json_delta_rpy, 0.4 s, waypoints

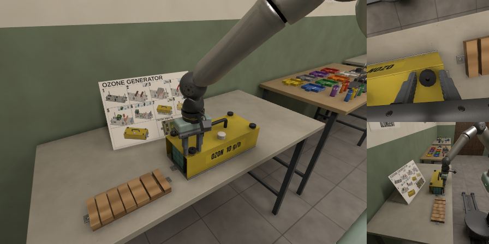R 534 194 118, 0 0 -100, 11 99 0, 38. Base. Camera 129 468 511, 74 -44 -51, -52 -85 -1

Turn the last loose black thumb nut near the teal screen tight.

{"arm": {"position": {"x": 0.5, "y": -0.1, "z": 0.3}, "rotation": {"roll": 0.0, "pitch": -0.1, "yaw": 51.4}}, "base": {"forward": 0.0, "left": -0.1, "turn_left": 0.0}}
